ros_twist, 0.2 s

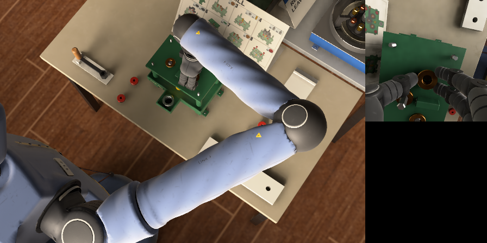R 664 -121 983, -1 0 -100, -99 -14 1, 27, tips 0 -26 176, 15 24 178, -15 23 178. Base. Camera 196 -504 2509, 19 20 -96, 59 -81 -5

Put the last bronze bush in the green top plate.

twist: {linear: {x: 0.000, y: 0.000, z: 0.000}, angular: {x: 0.00, y: 0.00, z: 0.00}}
gripper: {position: 0.031}
thumb: {thumb_x: 0.000, thumb_y: -0.011, thumb_z: 0.000}
index: {index_x: 0.000, index_y: 0.022, index_z: 0.000}
middle: {middle_x: 0.000, middle_y: 0.021, middle_z: 0.000}
cmd_vel: {linear: {x: 0.000, y: 0.000}, angular: {z: 0.00}}
